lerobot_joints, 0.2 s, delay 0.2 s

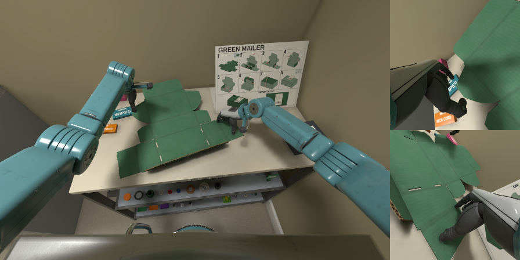R joints 48 22 -54 60 61 -45 -23, 572 -143 17, 0 0 -100, 72 69 0, 53, tips 15 2 126, 15 94 127, 6 44 64. L joints 54 9 -23 49 3 -75 31, 630 272 88, -21 6 -98, -92 -36 17, 39, tips 16 -10 115, 15 -84 116, 6 -44 74. Torso joints 378. Base. Head 0 54. Camera 118 1 624, 58 0 -81, 0 -100 0
{"right_j1.pos": 48.1, "right_j2.pos": 22.3, "right_j3.pos": -54.1, "right_j4.pos": 59.8, "right_j5.pos": 60.7, "right_j6.pos": -44.6, "right_j7.pos": -22.6, "right_grip.pos": 55, "right_thumb_x.pos": 15.0, "right_thumb_y.pos": 1.6, "right_thumb_z.pos": 126.1, "right_index_x.pos": 15.1, "right_index_y.pos": 93.9, "right_index_z.pos": 126.8, "right_middle_x.pos": 6.1, "right_middle_y.pos": 44.4, "right_middle_z.pos": 64.4, "left_j1.pos": 54.2, "left_j2.pos": 9.1, "left_j3.pos": -23.2, "left_j4.pos": 48.5, "left_j5.pos": 3.2, "left_j6.pos": -74.7, "left_j7.pos": 31.0, "left_grip.pos": 41, "left_thumb_x.pos": 15.7, "left_thumb_y.pos": -9.5, "left_thumb_z.pos": 115.3, "left_index_x.pos": 15.1, "left_index_y.pos": -83.5, "left_index_z.pos": 116.1, "left_middle_x.pos": 6.2, "left_middle_y.pos": -43.5, "left_middle_z.pos": 74.2, "t1.pos": 377.7, "forward.pos": 0.0, "left.pos": 0.0, "turn_left.pos": 0.0, "pan.pos": -0.1, "tilt.pos": 54.5}

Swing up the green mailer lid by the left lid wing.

{"right_j1.pos": 46.8, "right_j2.pos": 22.5, "right_j3.pos": -54.1, "right_j4.pos": 59.0, "right_j5.pos": 61.3, "right_j6.pos": -43.2, "right_j7.pos": -24.1, "right_grip.pos": 62, "right_thumb_x.pos": 15.1, "right_thumb_y.pos": -4.4, "right_thumb_z.pos": 124.9, "right_index_x.pos": 15.1, "right_index_y.pos": 97.9, "right_index_z.pos": 125.8, "right_middle_x.pos": 6.1, "right_middle_y.pos": 44.0, "right_middle_z.pos": 69.7, "left_j1.pos": 54.5, "left_j2.pos": 8.8, "left_j3.pos": -23.4, "left_j4.pos": 47.7, "left_j5.pos": 2.7, "left_j6.pos": -74.4, "left_j7.pos": 31.5, "left_grip.pos": 41, "left_thumb_x.pos": 15.7, "left_thumb_y.pos": -9.3, "left_thumb_z.pos": 115.3, "left_index_x.pos": 15.0, "left_index_y.pos": -83.5, "left_index_z.pos": 116.0, "left_middle_x.pos": 6.2, "left_middle_y.pos": -43.6, "left_middle_z.pos": 75.0, "t1.pos": 377.1, "forward.pos": 0.0, "left.pos": -0.2, "turn_left.pos": 0.0, "pan.pos": -0.1, "tilt.pos": 54.4}
